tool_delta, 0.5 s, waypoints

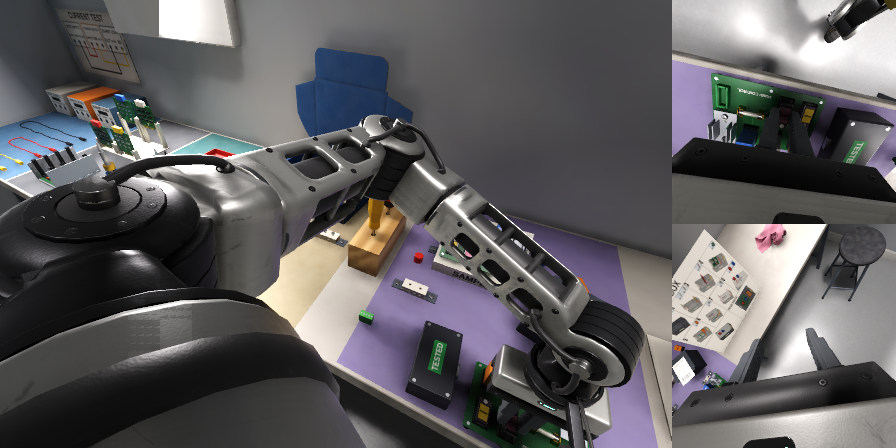R 497 98 -249, 58 81 11, 19 -1 -98, 60. L 249 486 154, 0 100 0, -87 0 49, 15. Base. Head 57 40. Camera 1345, 0 64 77, 100 0 0

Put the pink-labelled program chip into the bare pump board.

R500500500 L500500511500500498485 B499500500
